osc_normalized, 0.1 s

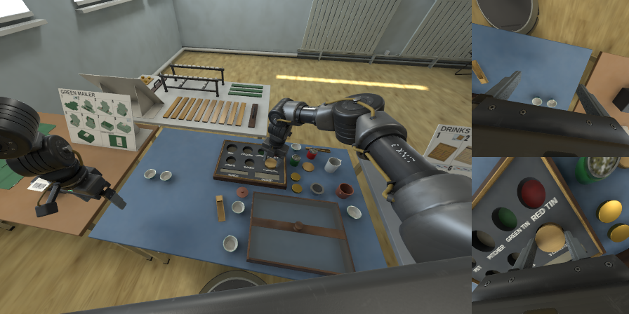R 624 -239 54, 0 0 -100, -65 -76 0, 56. L 400 359 223, 0 0 -100, 31 95 0, 110. Base. Camera 127 -8 695, 65 -7 -76, -11 -99 0

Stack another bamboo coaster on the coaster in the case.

[0.000, 0.002, -0.019, 0.000, 0.000, 0.000, 0.05, 0.000, 0.000, 0.000, 0.000, 0.000, 0.000, -1.00, 0.000, 0.000, 0.000]
